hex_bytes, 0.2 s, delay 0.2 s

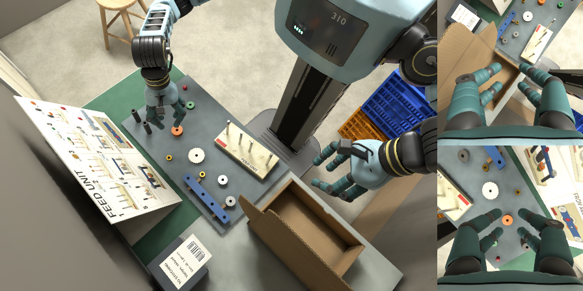R -135 695 379, 5 97 -25, -99 1 -15, 25, tips 19 -20 131, 19 20 131, -19 20 131, -19 -20 131. L 221 535 168, -44 89 9, 20 0 98, 27, tips 19 22 131, 19 -22 131, -19 -22 131, -19 22 131. Base. Camera 847, 1 92 40, 100 -1 0

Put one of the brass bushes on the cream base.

8E485B9CE8187907CAC6F8008008008008008008008008008008008007FD7FD7FF800800800C30800800800800800800800800800800800800800800800
